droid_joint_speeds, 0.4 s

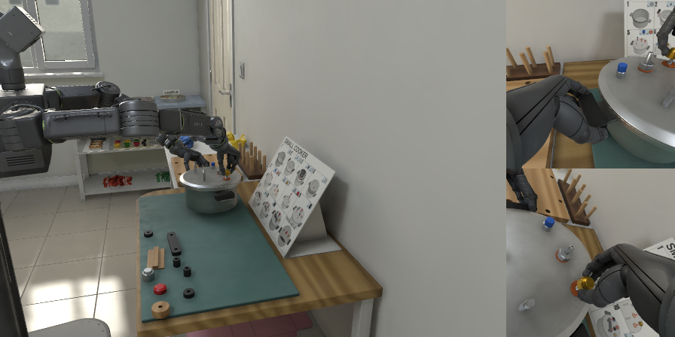R joints 98 32 -113 75 93 -38 14, 660 -135 148, 0 0 -100, 86 51 0, 18, tips 12 23 104, 20 53 105, 5 54 105, -8 36 46, -18 35 42. L joints 90 35 -118 89 44 -16 108, 611 53 91, 0 -64 -77, -100 -1 1, 59, tips 13 -12 104, 17 -83 105, 3 -84 105, -10 -78 102, -23 -79 90. Torso joints 712. Base. Camera 184 -1386 624, 40 86 -33, 91 -42 0

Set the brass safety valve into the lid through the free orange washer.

[0.00, 0.01, 0.00, 0.01, -0.01, 0.00, 0.01, 0.96, 0.000, 0.000, 0.000, 0.000, 0.000, 0.000, 0.000, 0.000, 0.000, 0.000, 0.000, 0.000, 0.000, 0.000, 0.000, 0.00, 0.00, 0.00, 0.00, 0.00, 0.00, 0.00, 0.44, -0.001, 0.022, 0.005, 0.000, -0.010, 0.000, 0.000, -0.007, 0.000, -0.002, 0.000, 0.000, 0.000, 0.000, 0.000, 0.000, 0.000, 0.000, 0.000]
